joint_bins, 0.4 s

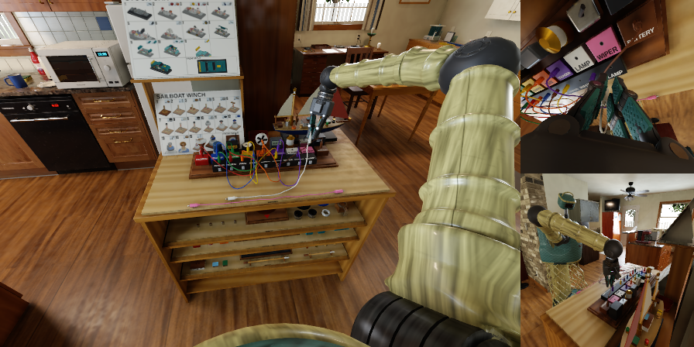R joints 136 55 17 70 -36 -83 -124, 732 -652 160, -14 33 -93, -92 -39 0, 11. Torso joints 621. Base. Head -29 39. Camera 124 -43 620, 67 -38 -64, -49 -87 0

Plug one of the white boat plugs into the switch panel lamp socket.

117 131 129 128 128 139 122 0 128 128 128 128 128 128
